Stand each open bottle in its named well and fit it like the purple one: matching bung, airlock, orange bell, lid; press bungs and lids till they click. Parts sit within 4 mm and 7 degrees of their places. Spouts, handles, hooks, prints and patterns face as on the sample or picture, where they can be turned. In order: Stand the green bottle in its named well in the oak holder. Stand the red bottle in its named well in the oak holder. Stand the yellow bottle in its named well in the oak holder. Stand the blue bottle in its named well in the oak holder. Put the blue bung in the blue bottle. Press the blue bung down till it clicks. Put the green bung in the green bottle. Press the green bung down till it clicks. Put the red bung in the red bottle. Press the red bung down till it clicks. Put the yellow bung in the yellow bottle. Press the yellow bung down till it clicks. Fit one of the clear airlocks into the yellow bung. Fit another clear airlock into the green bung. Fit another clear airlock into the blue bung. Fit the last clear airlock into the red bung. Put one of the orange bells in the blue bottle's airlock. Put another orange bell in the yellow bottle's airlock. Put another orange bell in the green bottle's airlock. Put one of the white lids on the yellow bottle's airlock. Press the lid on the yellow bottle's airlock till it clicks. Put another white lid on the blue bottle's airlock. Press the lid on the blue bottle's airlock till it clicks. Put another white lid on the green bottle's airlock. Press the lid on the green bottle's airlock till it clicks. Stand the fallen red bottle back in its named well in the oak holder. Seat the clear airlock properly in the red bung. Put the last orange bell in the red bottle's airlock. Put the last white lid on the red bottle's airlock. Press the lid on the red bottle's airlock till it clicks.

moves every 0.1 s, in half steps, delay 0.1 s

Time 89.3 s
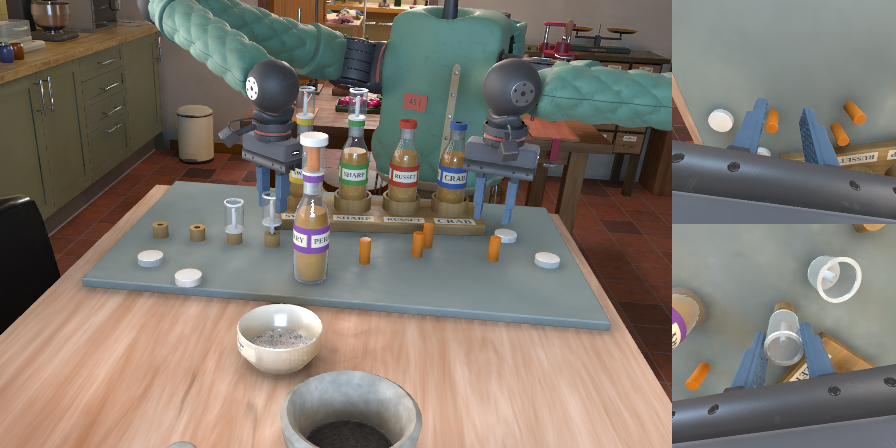C523 R475605515500600500426500567034e407527621 L567599493500600500408500538036e689554526

R561430530500492500500
R576432535500492500500
R586430540500490500500e531464481
R587436542502490499500e532464480
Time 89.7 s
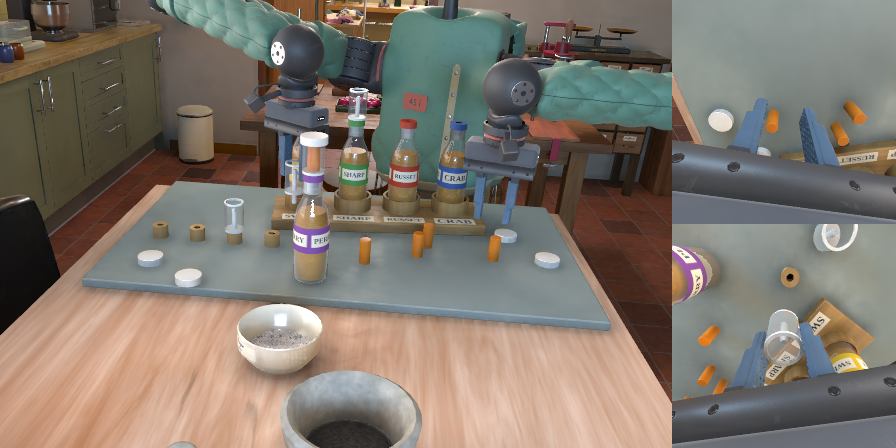C523 R486591520500600500423500564034e411520621 L568599493500600500408500538036e689554526

R587436542500490500500e534466479
R590440543500490500500e535470476
R590440543499490498500e538470474
R589446541502488499500e540470473
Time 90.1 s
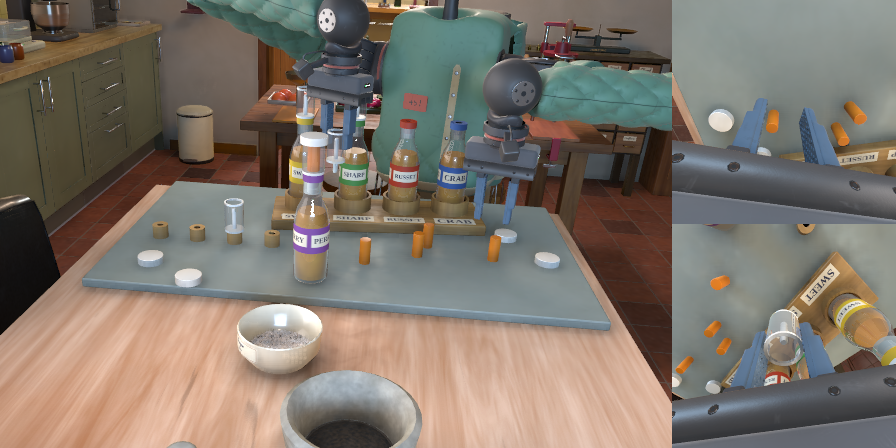C523 R505579529499600500419500558034e417511619 L568600493500600500408500538036e689554526

R590444543502488499500e545470470
R594446545500490500500e546470471
R591446544499490498500e546472471
R591450544499490498500e549470472
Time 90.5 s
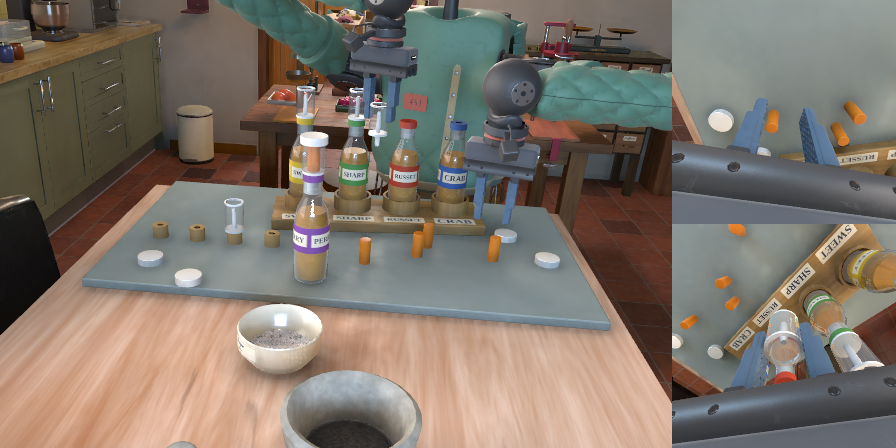C523 R524568537499600500414500552034e425502616 L568600493500600500408500538036e689554526

R594452545502488499500e554470469
R594456545502488499500e557472467
R597458546500488500500e559474466
R589468541500490500500e555480468
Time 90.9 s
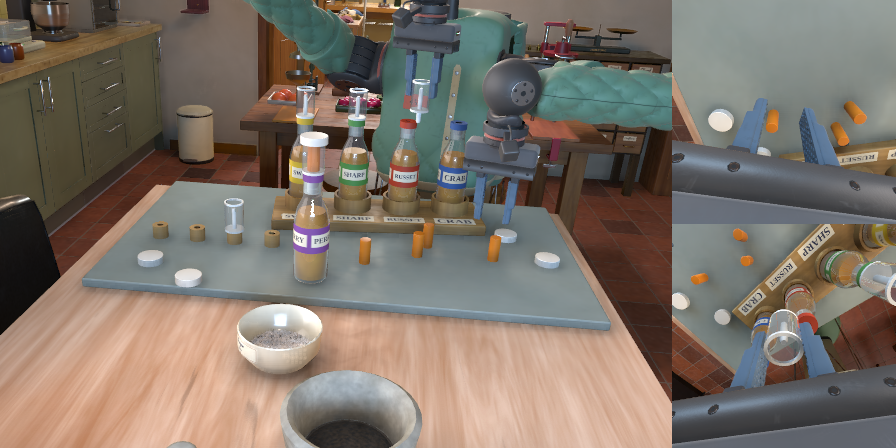C523 R543559545500600500410500545034e436494612 L568599493500600500408500538036e689554526

R578484538500492500500e551488468
R557500528499494498500e536498471
R536514520499496498500e522506475
R516516511
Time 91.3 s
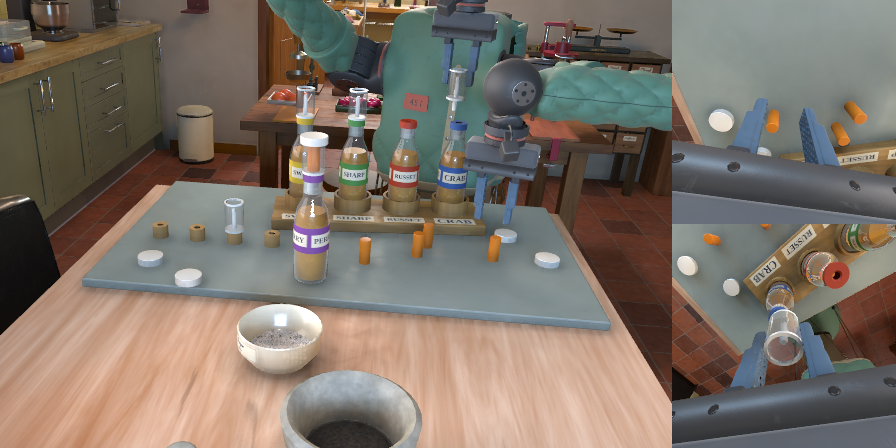C523 R560555552499600500408499539034e446489607 L568599493500600500408500538036e689554526

hold
hold
hold
R500498504
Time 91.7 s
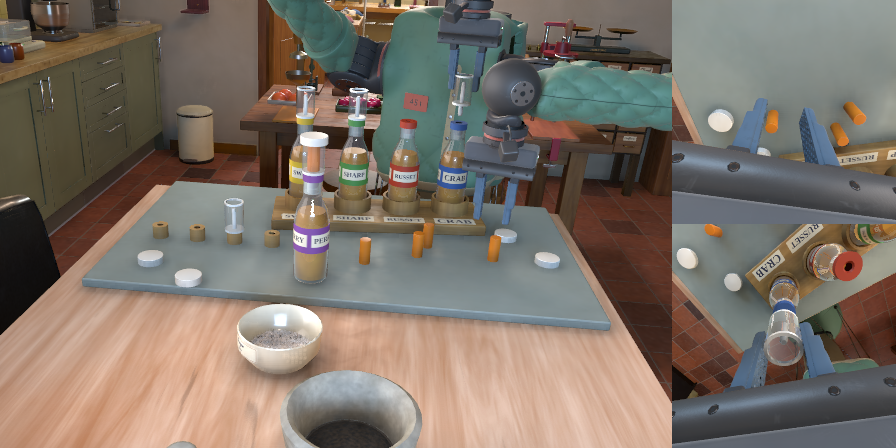C523 R562558553500600500408500538034e448489606 L567600493500600500408500538036e689554526

hold
hold
R498506504
R499516506502498499500
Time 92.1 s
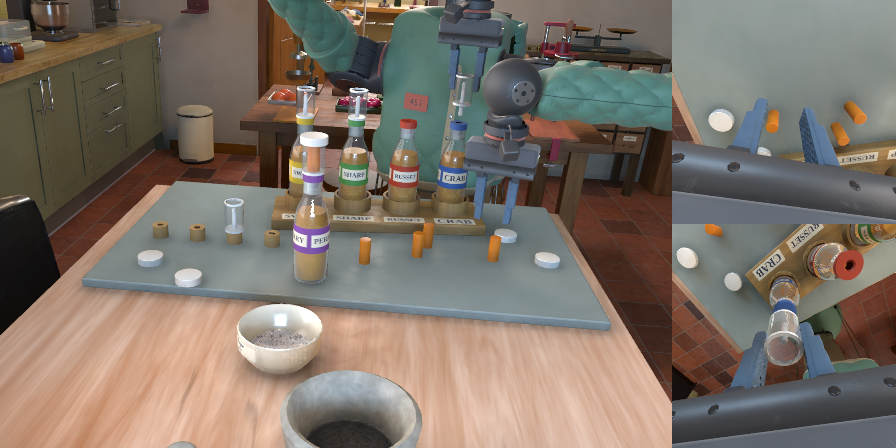C523 R562558553500600500408500538034e448489606 L568599493500600500408500538036e689554526

R499522506
R499524503500500500500
R499526503
R499530503e504516483
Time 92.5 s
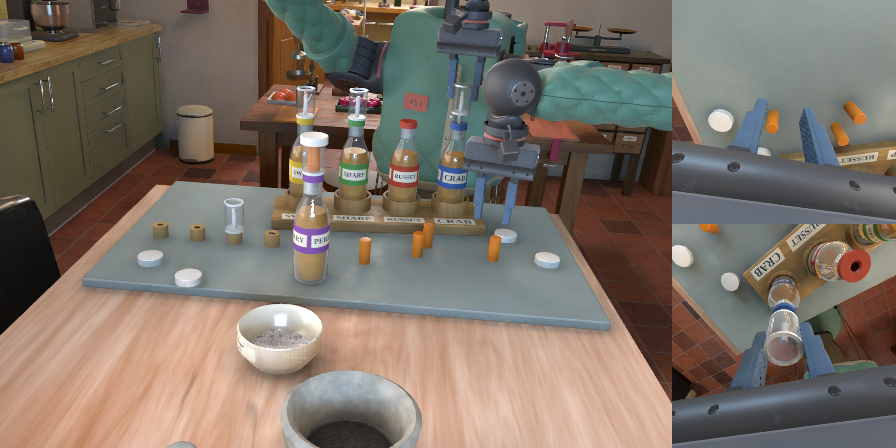C523 R562563554500600500407500538034e447492604 L567600493500600500408500538036e689554526

R499530503
R499528503
R499520503
hold
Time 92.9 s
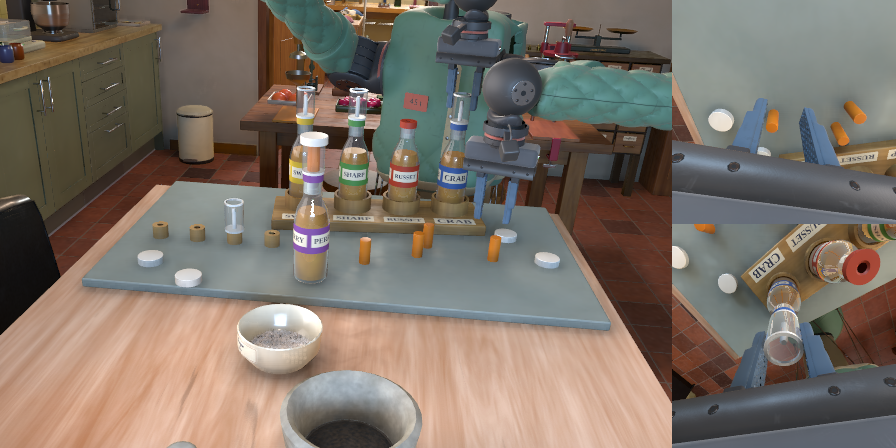C523 R562567554500600500408500538034e447493603 L568599494500600500408500538036e689554526

R499510503
R499504503500500500513
R499502503
hold
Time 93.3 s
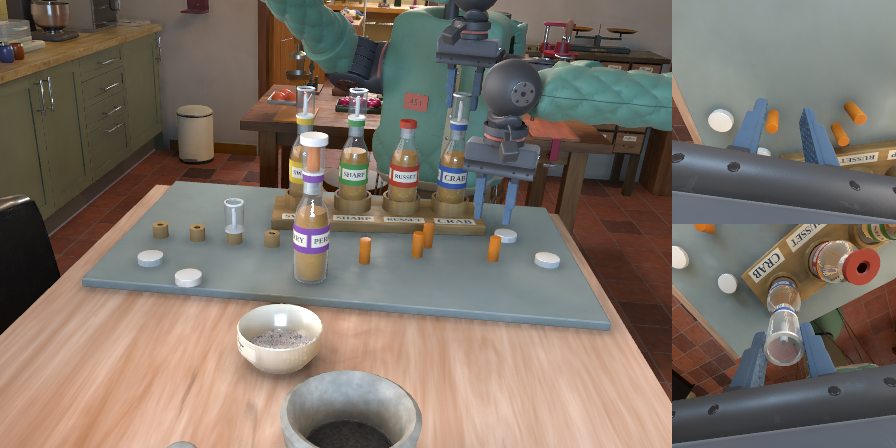C523 R562567553500600500408500538045e447493603 L568600493500600500408500538036e689554526

hold
R499490506
R499468506
R497446502e501490506
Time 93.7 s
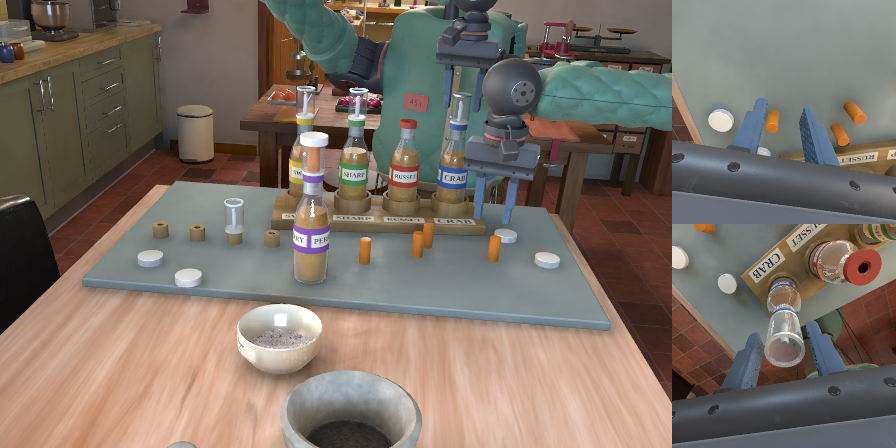C523 R562567554500600500408500538047e447493603 L568599493500600500408500538036e689554526

R488434496e497488511
R475434487e491494512
R457450473e479510508
R438470461500500500504e471522506
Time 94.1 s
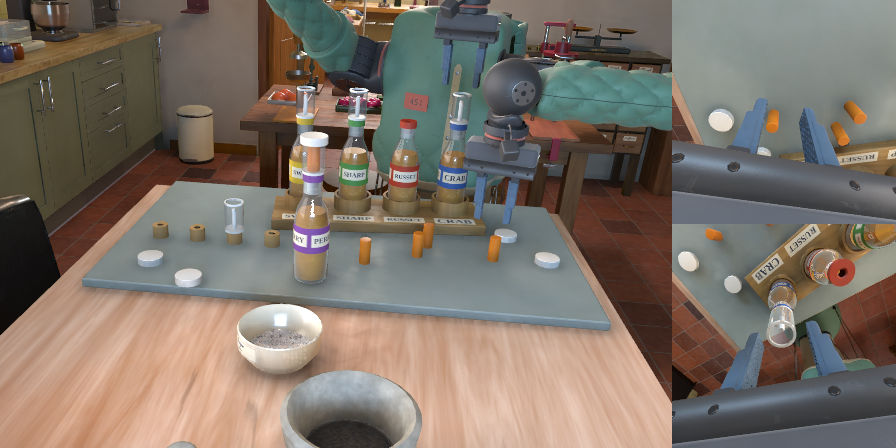C523 R559554551500600500408500538047e446490607 L568599493500600500408500538036e689554526

R421492453e460532504
R408504447e454540505
R403516447e453544504
R404522452e454546505
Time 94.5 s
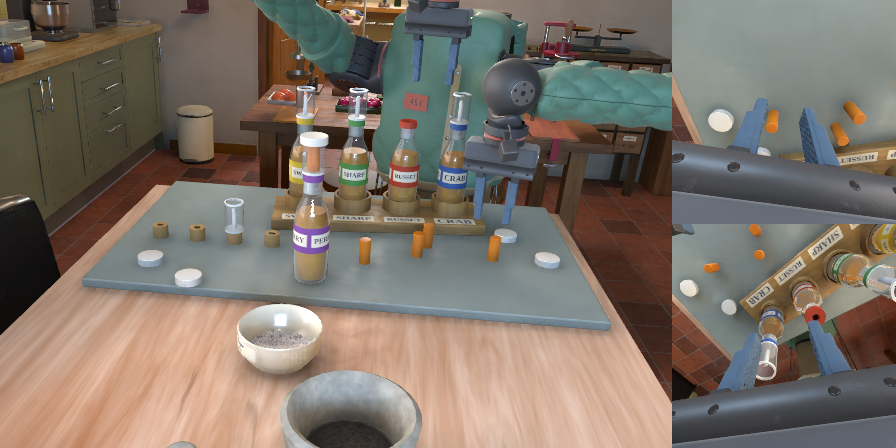C523 R542553541500600500408500538051e438494610 L567600493500600500408500538036e689554526

R404528456e455546504
R403532457e455546507
R399534459e455548507
R401538465e458548508
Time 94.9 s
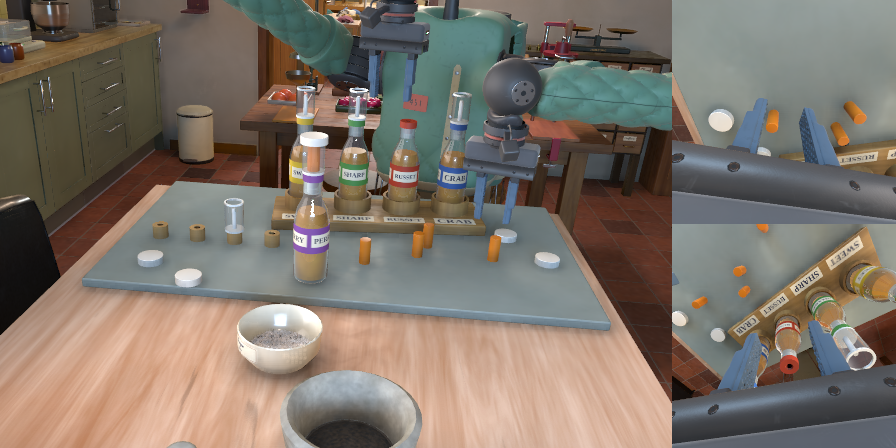C523 R523560531500600500408500538051e428502613 L568599493500600500408500538036e689554526

R397542467e457550510
R399542471e461548510
R401544474e462548512
R404546478e466548509
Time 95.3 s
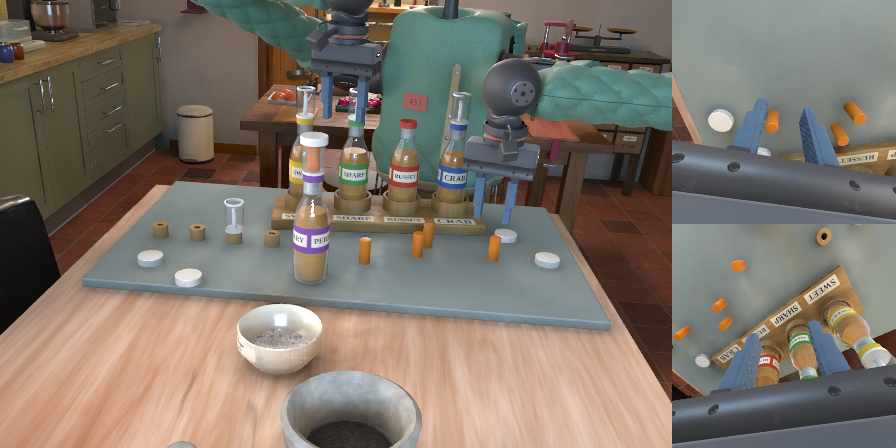C523 R502569524500600500408500538051e418510618 L567600493500600500408500538036e689554526

R401548481e464550513
R402548483e466546514
R403554488e467546516
R404556489e471546514
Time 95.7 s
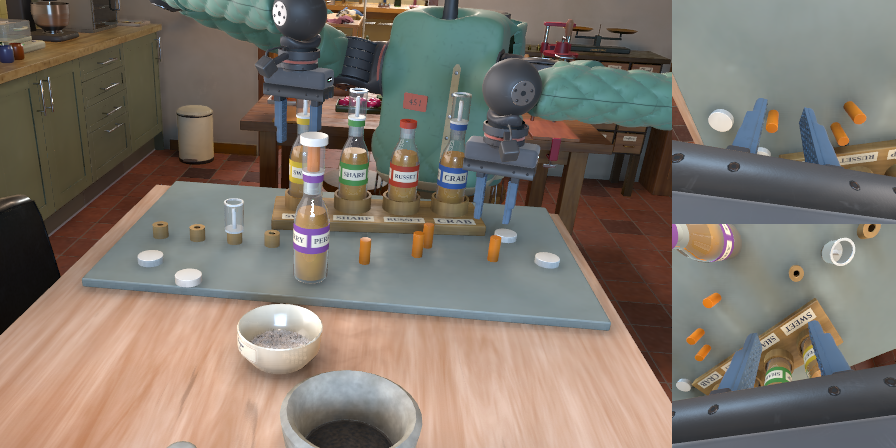C523 R482579519500600500408500538051e410519623 L568599493500600500408500538036e689554526

R408558492e472548512
R413558493e476546510
R425556497e478544509
R443550500e485536502
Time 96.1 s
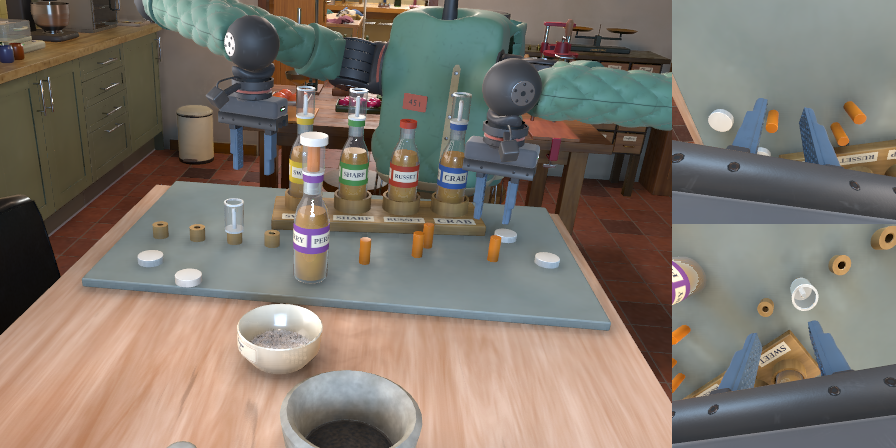C523 R464592517500600500408500538051e403527628 L567599493500600500408500538036e689554526

R463544502
R480534503
R494518501
hold
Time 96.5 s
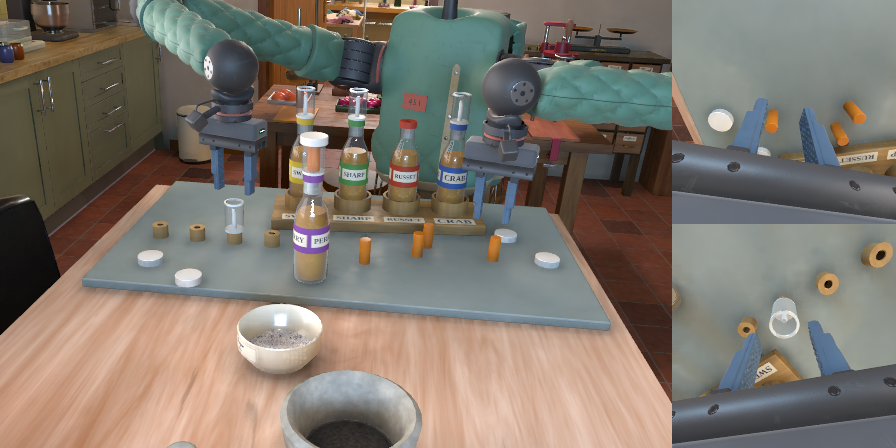C523 R457601517500600500408500538051e400532630 L567599493500600500408500538036e690554526

hold
hold
hold
R499510503 L504484514
R499524503 L512474528
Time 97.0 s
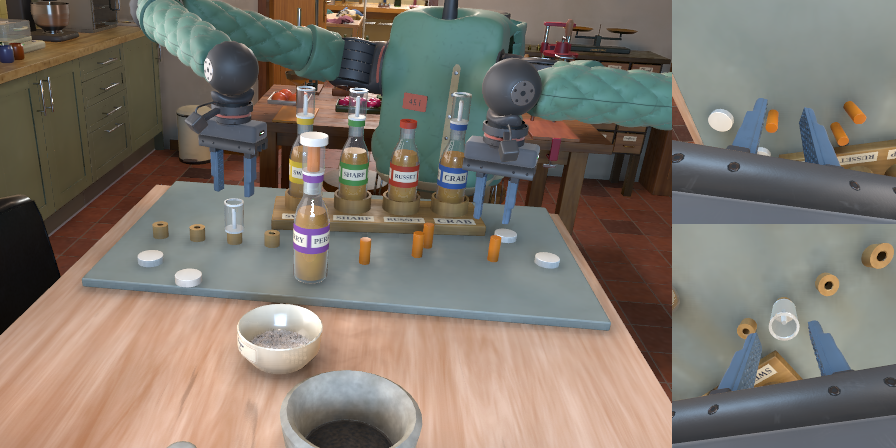C523 R457601517500600500408500538051e400533630 L567599494500600500408500538036e689554526

R499532503 L523488549
R500530504 L531516565
R502530503 L530542564
R501526502 L522550547e520520509
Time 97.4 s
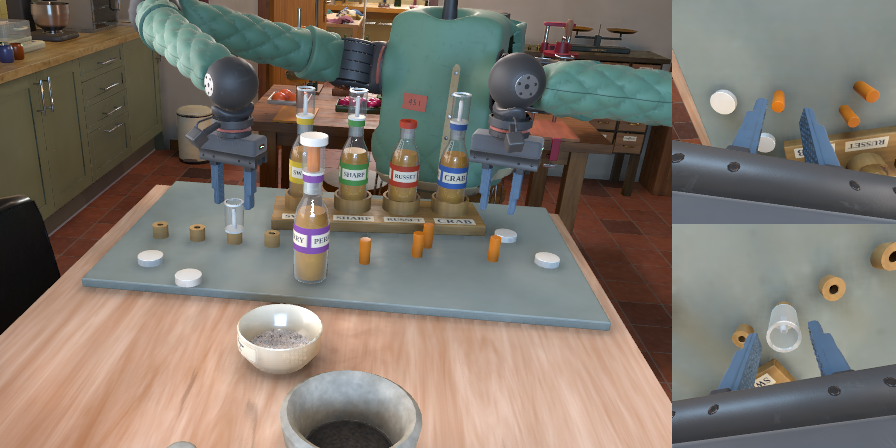C523 R457608517500600500408500538051e400535629 L573600504500600500408500538036e695555529

R498522501 L512548528
R498514501 L506536513
R499506503 L500520507
R499500503 L499506506500498500500
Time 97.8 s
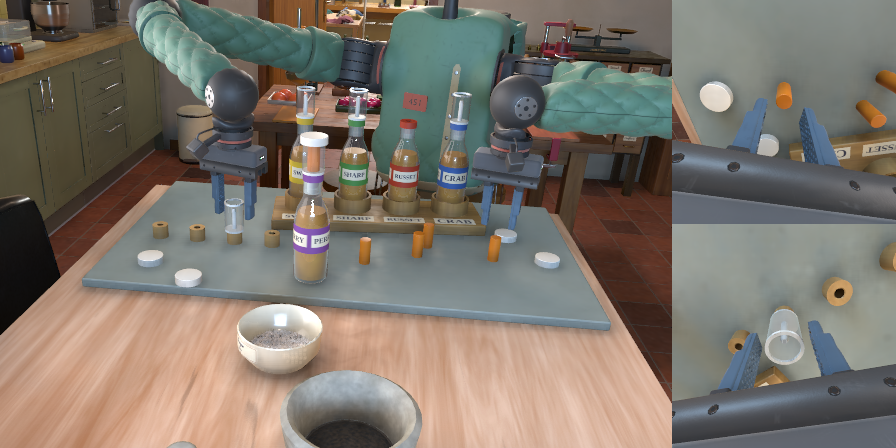C523 R457612517500600500408500538051e399538629 L575609508500600500408500538036e699558531

hold
R499496503499498498476
R499496503
R499498503500500500500
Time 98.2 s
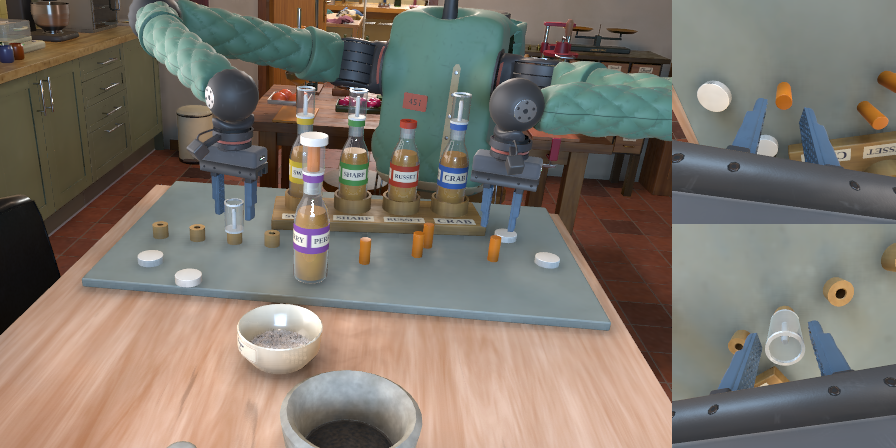C523 R457612517500600500407500537043e399538629 L575609509500600500407500537036e699559531

hold
R499494503
R499472503500500500492e508490490
R501450502e510478494
